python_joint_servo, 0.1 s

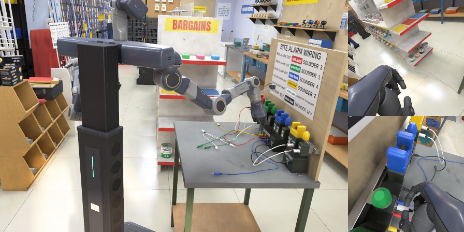R joints 36 63 -18 41 -9 -99 136, 555 -578 120, 45 -19 -87, -85 -40 -35, 0, tips 18 35 106, 21 56 108, 7 45 62, -10 43 55, -22 42 50. L joints 80 29 -29 117 50 -109 -5, 362 391 183, 4 -26 -97, -98 -17 0, 8, tips 18 -31 106, 18 -64 108, 6 -43 74, -10 -40 66, -21 -39 60. Torso joints 627. Base. Camera -1000 -768 661, 85 41 -33, 45 -89 5
right.servo_j([0.632, 1.098, -0.319, 0.713, -0.149, -1.735, 2.378])
right.gripper.move(0.000)
right.move_thumb(0.018, 0.035, 0.106)
right.move_index(0.021, 0.056, 0.108)
right.move_middle(0.007, 0.045, 0.062)
right.move_ring(-0.010, 0.043, 0.055)
right.move_little(-0.022, 0.042, 0.050)
left.servo_j([1.388, 0.500, -0.499, 2.045, 0.875, -1.899, -0.083])
left.gripper.move(0.008)
left.move_thumb(0.018, -0.031, 0.106)
left.move_index(0.018, -0.064, 0.108)
left.move_middle(0.006, -0.043, 0.074)
left.move_ring(-0.010, -0.040, 0.066)
left.move_little(-0.021, -0.039, 0.060)
torso.move(0.627)
base.move(0.000, 0.000, 0.000)

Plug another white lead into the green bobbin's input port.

right.servo_j([0.629, 1.129, -0.315, 0.652, -0.149, -1.699, 2.378])
right.move_thumb(0.021, 0.050, 0.098)
right.move_index(0.022, 0.041, 0.099)
right.move_middle(0.007, 0.045, 0.063)
right.move_ring(-0.010, 0.043, 0.056)
right.move_little(-0.021, 0.042, 0.050)
left.servo_j([1.385, 0.501, -0.501, 2.045, 0.873, -1.898, -0.080])
left.move_thumb(0.018, -0.030, 0.106)
left.move_index(0.017, -0.064, 0.108)
left.move_middle(0.006, -0.044, 0.074)
left.move_ring(-0.010, -0.040, 0.067)
